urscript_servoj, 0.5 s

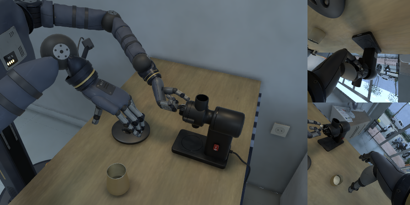R joints 77 52 -54 108 -119 92 -134, 569 -252 287, 0 0 -100, 100 0 0, 96, tips 15 -12 123, 21 106 124, 4 106 125, -13 107 122, -28 104 102. L joints 78 27 -94 81 42 -23 -90, 731 19 165, 97 -24 0, 15 61 78, 4, tips 15 -31 124, 16 -55 126, 7 -44 74, -9 -40 66, -21 -39 60. Torso joints 728. Base. Camera 730 -697 717, -12 78 -61, 99 17 1
servoj([1.3484, 0.9158, -0.9483, 1.8825, -2.0688, 1.6041, -2.3457]) # right
rq_move(0) # right
set_thumb([0.015, -0.012, 0.123]) # right
set_index([0.021, 0.106, 0.124]) # right
set_middle([0.004, 0.106, 0.125]) # right
set_ring([-0.013, 0.107, 0.122]) # right
set_little([-0.028, 0.104, 0.102]) # right
servoj([1.3650, 0.4728, -1.6362, 1.4208, 0.7333, -0.4043, -1.5793]) # left
rq_move(245) # left
set_thumb([0.015, -0.031, 0.124]) # left
set_index([0.016, -0.055, 0.126]) # left
set_middle([0.007, -0.044, 0.074]) # left
set_ring([-0.009, -0.040, 0.066]) # left
set_little([-0.021, -0.039, 0.060]) # left
set_torso([0.728])
set_base([0.000, 0.000, 0.0000])

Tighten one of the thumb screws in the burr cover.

servoj([1.5599, 0.2480, -1.9202, 1.4041, 0.5809, -0.9672, -1.8270]) # left
rq_move(255) # left
set_thumb([0.016, -0.043, 0.121]) # left
set_index([0.018, -0.045, 0.121]) # left
set_middle([0.007, -0.044, 0.071]) # left
set_ring([-0.010, -0.040, 0.062]) # left
set_little([-0.021, -0.039, 0.057]) # left
set_base([0.000, 0.000, -0.0004])
